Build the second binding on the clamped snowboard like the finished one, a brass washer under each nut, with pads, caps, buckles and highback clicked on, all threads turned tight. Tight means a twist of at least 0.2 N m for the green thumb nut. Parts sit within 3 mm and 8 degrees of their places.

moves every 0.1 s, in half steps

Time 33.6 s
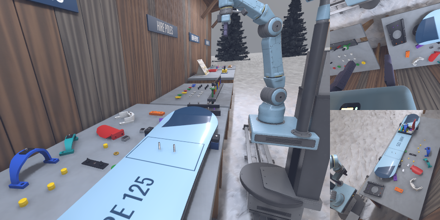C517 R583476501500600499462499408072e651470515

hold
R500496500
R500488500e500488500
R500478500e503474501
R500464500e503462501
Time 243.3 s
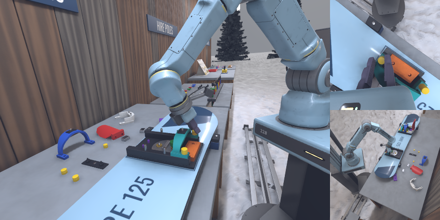C517 R522559376547586519539499408023e556457374

R497498499
R495498496
R493494495
R490486494
R491484496
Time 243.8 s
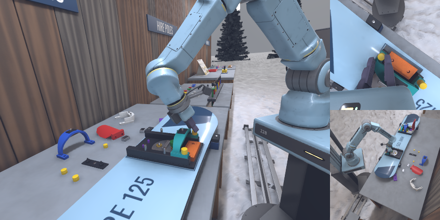C517 R520557375546587519539499408023e556457374

hold
hold
hold
R498472505501504502500
R495444515502510503527
R484446544504524511500
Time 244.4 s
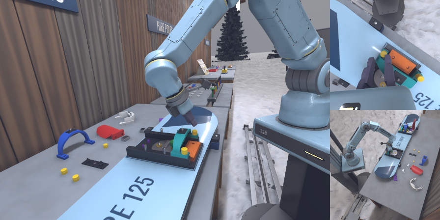C517 R519551376546587518536500407023e559454376

R473468573507540517500
R466494590508550518500
R464510599506556519500
R463520601505558518500
R464520599504556516500
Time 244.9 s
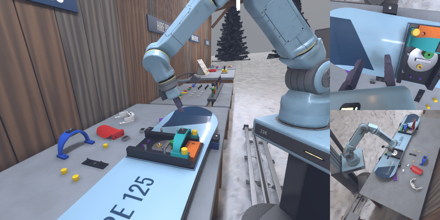C517 R510549400536593505490509401050e557452387

R462520600502558515500
R462520600501560513500e469524547
R461520598500560512500
R462518595499558510500
R462518600497558506500
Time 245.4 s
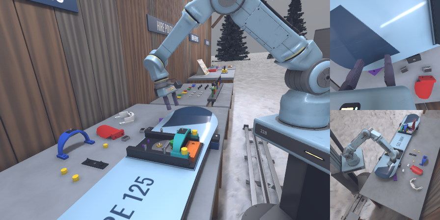C517 R500554427523597489438505422050e549459401

R464518599494558506500
R463518601493560504500
R463518601492562502500
R461524598491558500500
R465530591490554499500
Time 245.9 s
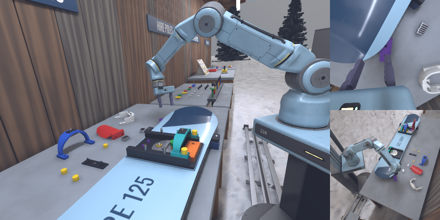C517 R490560454510596473406500466050e541472421

R474542575490544499500
R481556555492532498500
R488560528496518500500
R494558513498508501500
R499532503
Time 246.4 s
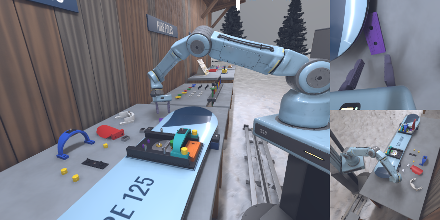C517 R485574466503594466400500492050e537488434

R500510500
hold
hold
R496516493
R494530485503498501500
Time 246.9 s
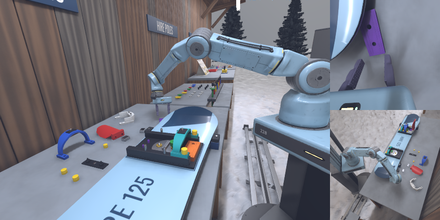C517 R485576466503594466400500492050e536489434

R497530486
R504520491
R505512497
hold
hold
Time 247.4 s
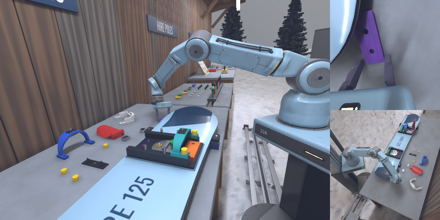C517 R485581464503594467400500491050e535491432

R500498500500500500481
hold
hold
hold
hold
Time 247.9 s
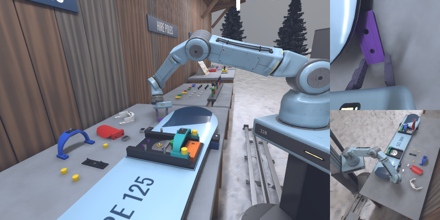C517 R485581464503594467400500491039e535491432

hold
hold
hold
R501498502500510500500
R502494503500522500500
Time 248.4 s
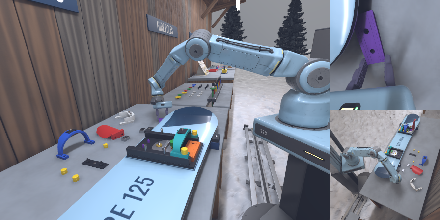C517 R485581464501594467400500496038e535491432

R501494506500530500500e500494491
R500498509500534500500
R500502509500536500500
R502500508498536501500
R502498508498536501500
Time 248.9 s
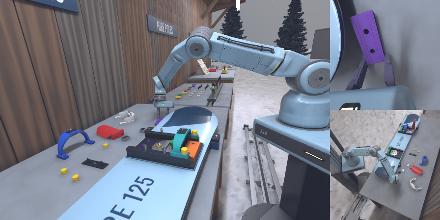C517 R485581466490594468404500528038e535489430

R502492508500534500500
R501462506500522500500
R500432500
R497418486504490502500
R493424472509476504500
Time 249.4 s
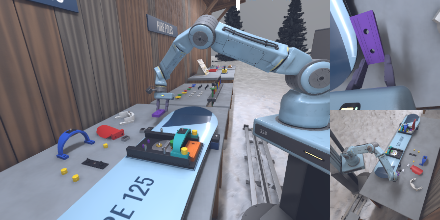C517 R485566465486595471407497536038e538480427

R486444455515458505500
R483466441517444506500
R479482434520438507500
R478488432520436507500
R478494429519434505500e497492446
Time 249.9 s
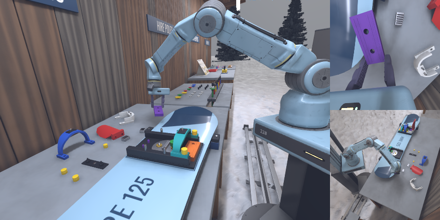C517 R480559448493598482402490481038e541471415

R477498430517434502500
R478500429516434500500
R479500431515434498500
R479498431515434498500
R477498430514432497500
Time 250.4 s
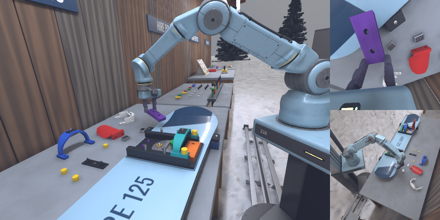C517 R474558430501600495433497426038e540471402

R478498432512434493500
R478498432509432492500
R478498429509432492500
R478498429508432491500
R479498431506434487500
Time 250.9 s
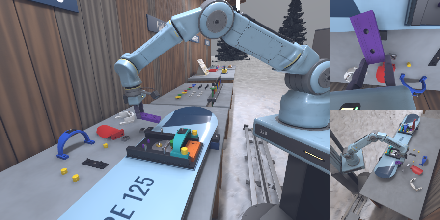C517 R468558411509599507491508401038e538475393

R478498432507432484500
R477498430507434484500
R478498432505436484500
R479498431503434480500
R478504432502434478500
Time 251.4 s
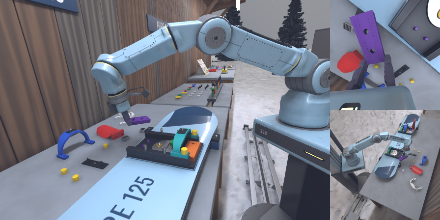C517 R462557392517596520552508415038e534487386

R479518438500440479500
R481536446501448481500
R489550465499466487500
R496554484499484494500
R496532498
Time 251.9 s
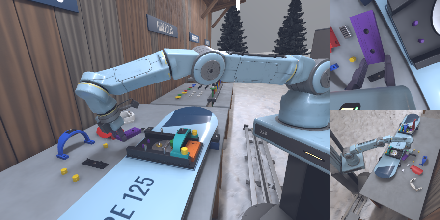C517 R459568382521594526578500437038e529508381

hold
R500500500
hold
hold
R501516497
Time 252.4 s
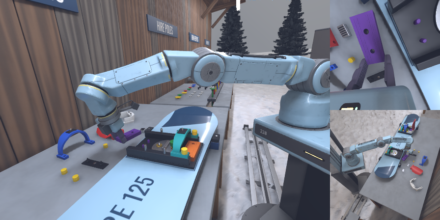C517 R459569382521594526578500437038e528509381

R502532496
R504540495
R504538495498498501500
R502538496
R503536498
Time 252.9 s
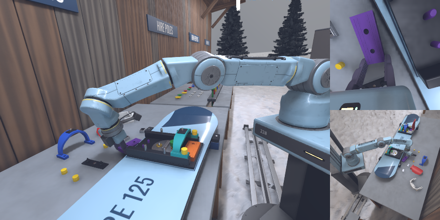C517 R460579381521594526578500438038e528511381

R512522509
R521508520
R517498522498504501500
R510500517498510501500
R504500511500516500500
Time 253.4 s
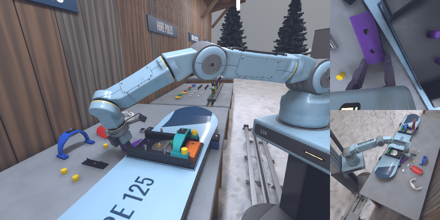C517 R464581385522595524575500434038e529504381

R499500507500520500500
R496500505500520500500
R497500506500520500500
R498500505500522500500
R496500505500522500500
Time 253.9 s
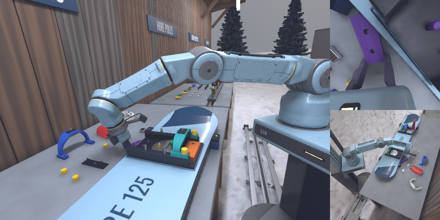C517 R463581387526595520560500420038e528508384

R497500506500526500500
R496500509500532500500
R497500511499534498500
R496500509499534498500
R499500510500534500500
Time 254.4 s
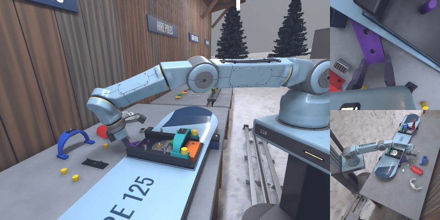C517 R462581389531595511534500406038e526515389

R500500509500534500500
R500498509500534500500
R503500510500536500500
R506500510500536500500
R508500509500534500500
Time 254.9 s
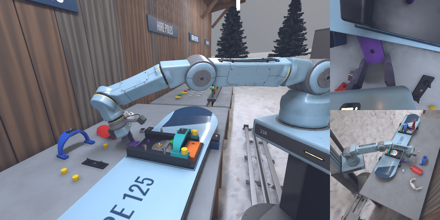C517 R463581392532595501501500400038e526514393

R512500509500534500500
R519500510499534498500
R527500508500532500500
R533500506500530500500e515438489
R538498499500530500500e516440484
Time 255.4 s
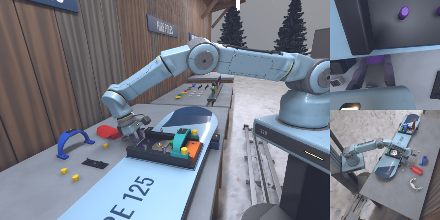C517 R470581394531595490471500404038e528501393

R531498494500530500500e514454485
R511500482500526500500
R490500471501522497490
R485498453499520498500
R483498445499516498500
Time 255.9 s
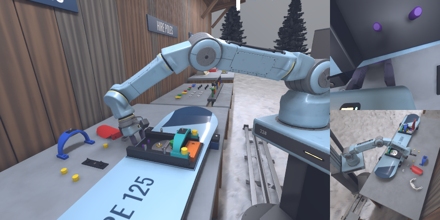C517 R469581388528595485453500412038e529498390

R484498447499516498500
R482498448499518498500
R479498447499524498500
R476500449500532500500
R478500457498536501500
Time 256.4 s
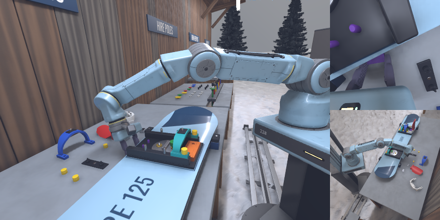C517 R463581378525595481438501422038e528506387

R478500462497538499500
R478500466497540499500
R480502470499538498500
R482502473498540501500
R481502474498540501500
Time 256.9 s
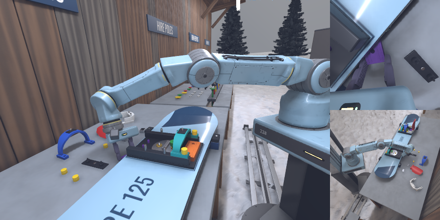C517 R457581373517595473415500447038e527510387

R482502473498538501500
R482504476497538499500
R483502478498540501500
R485502481500540500500
R489502488500538500500
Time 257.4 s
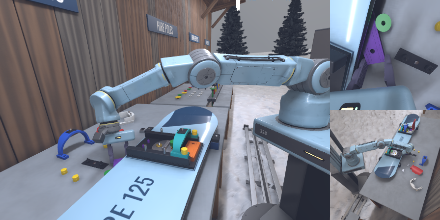C517 R452581369508595469402501478038e527510386

R493502495498536501500
R497502506498536501500
R502502515500532500500
R504502532500518500500
R504500548
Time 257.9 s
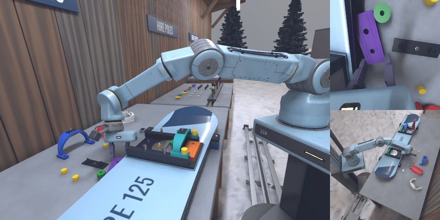C517 R452581374499595467400500503038e529504384

R502500561500500500500
R501500559
R502492556
R503484546
R501488527
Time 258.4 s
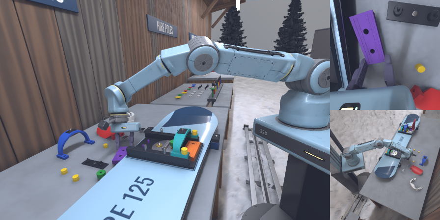C517 R452579388499594467400500503038e528501393

hold
hold
hold
R500478500
R500462500
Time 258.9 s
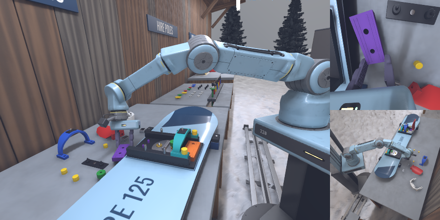C517 R452576389499595467400500503038e528500393

R502470499
R500492500
hold
hold
R500484504495512496500
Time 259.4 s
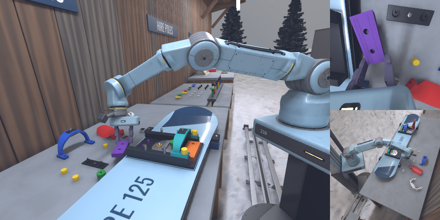C517 R452573389499594467400501504038e529497393

R499472510491528489500
R496476518487540482500
R496492521483548478500
R497502523481554474500
R497504523481554471500
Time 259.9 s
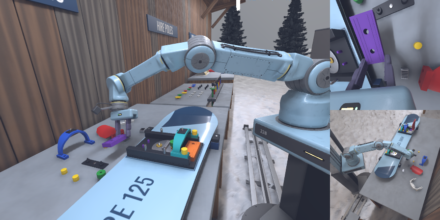C517 R452569394501589455413523544038e528499399

R496508521482552469500
R495510524482552469500
R495512524482548469500
R496518521485544469500
R497530515488534475500
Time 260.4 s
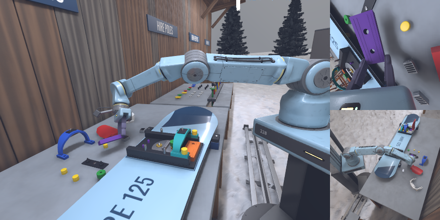C517 R451574399503581441451552570038e526510409

R498534508493522483500
R498522504496510493500
R499508503
hold
hold
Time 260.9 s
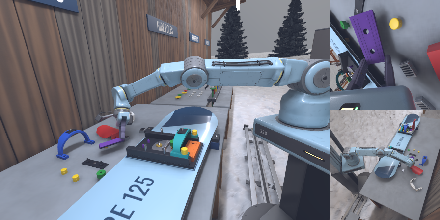C517 R450577400503579439458556571038e525516412

R501488497510494510500
R504476495520484523500
R506478490530476533500
R508496493540472537500e519420416
R507504492542468538500
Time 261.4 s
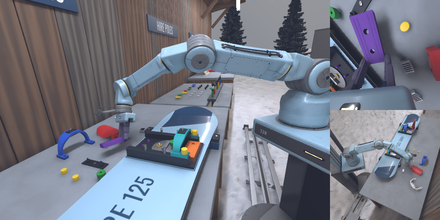C517 R451574399490591460434524571038e528499398

R505508493540470535500
R503522498529480523500
R502530499516490512500
R500532500506496503500
R500526500
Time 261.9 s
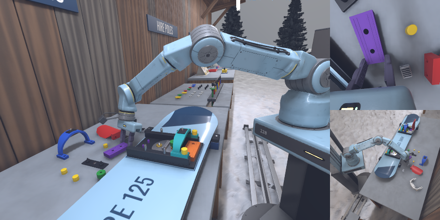C517 R452581398481595475422501563038e531494388

R500514500
R500504500500500500500
hold
hold
R500506500500500500510
R500506500500500500507
